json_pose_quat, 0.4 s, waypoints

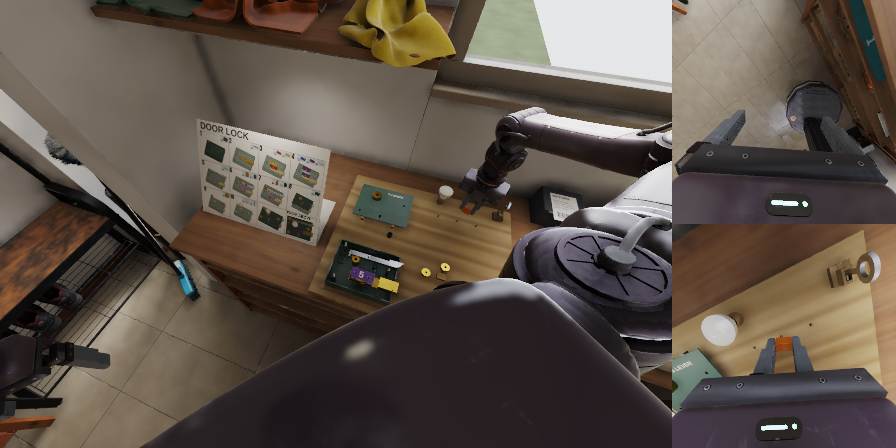R 323 -634 84, 0 0 -100, -93 -36 0, 23. L 332 310 265, 0 0 -100, 0 -100 0, 110. Base. Head -30 56. Camera 114 -38 697, 49 -28 -83, -50 -86 0
{"right": {"position": [0.323, -0.634, 0.084], "rotation": [0.002, 0.824, -0.566, 0.002], "gripper": 0.023}, "left": {"position": [0.332, 0.310, 0.265], "rotation": [0.000, 1.000, 0.000, -0.001], "gripper": 0.110}, "base": [0.000, 0.000, 0.000], "head": [-0.527, 0.969]}

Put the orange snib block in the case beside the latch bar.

{"right": {"position": [0.349, -0.484, 0.088], "rotation": [0.001, 0.670, -0.742, 0.001], "gripper": 0.012}, "left": {"position": [0.333, 0.310, 0.264]}, "head": [-0.525, 0.969]}
